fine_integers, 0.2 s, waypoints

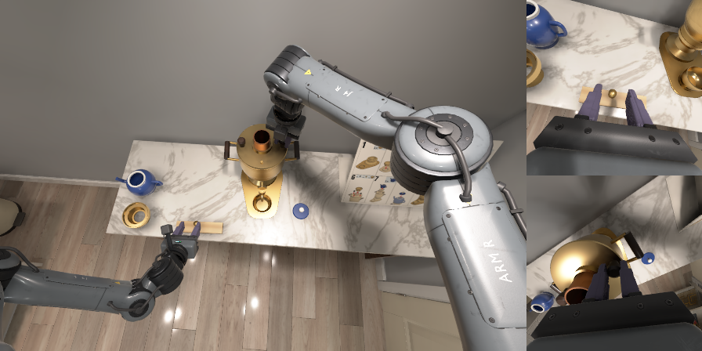R 586 -26 263, 0 0 -100, -33 -95 0, 23. L 330 258 95, 71 3 -71, 4 -100 0, 44. Base. Head 5 69. Camera 216 4 918, 36 3 -93, 8 -100 0
58614,-2552,26269,-30974,5175,-31,2319,33012,25774,9477,-28862,-526,-11922,4352,0,0,0,797,12016

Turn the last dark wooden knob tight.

58709,-2539,26173,-28807,12517,-35,0,33001,25746,9445,-28866,-524,-11922,4351,1,7,0,784,12015
